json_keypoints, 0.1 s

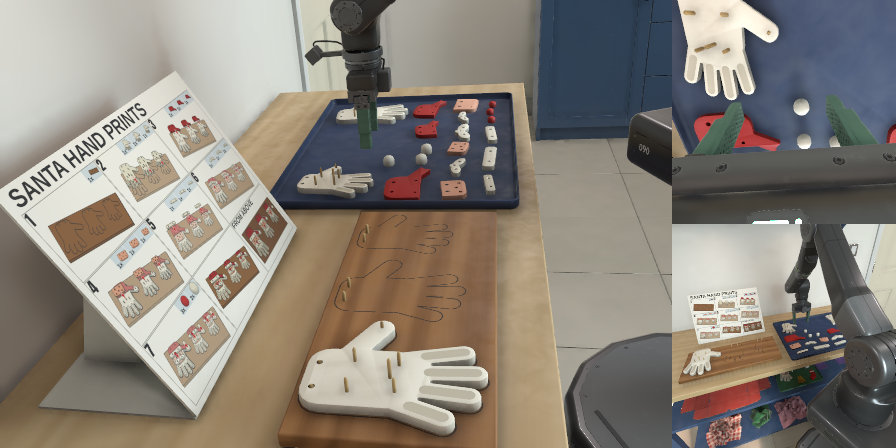R 575 -289 77, 0 1 -100, -36 -93 -1, 82. Base. Camera 837 841 497, -14 -88 -46, -97 21 -10
{"arm": {"points": [574.9, -290.4, 197.3, 593.9, -241.8, 77.9, 556.9, -336.4, 76.7]}, "base": [0.0, 0.0, 0.000]}

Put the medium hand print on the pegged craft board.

{"arm": {"points": [562.7, -342.7, 196.3, 580.8, -294.9, 76.5, 544.6, -389.8, 76.1]}, "base": [0.0, -0.3, 0.000]}
